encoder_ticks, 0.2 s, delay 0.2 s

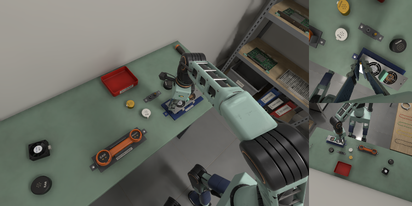R joints -33 36 -60 98 -146 -66 -74, 514 -88 57, 1 -1 -100, 61 -79 1, 10. Torso joints 253. Base. Camera 366 335 722, 27 -47 -84, -71 -68 15
1672,2455,1363,3163,381,1300,1202,10,253,0,0,2048

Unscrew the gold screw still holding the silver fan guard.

1619,2543,1233,3160,493,1237,1684,23,254,0,0,2048
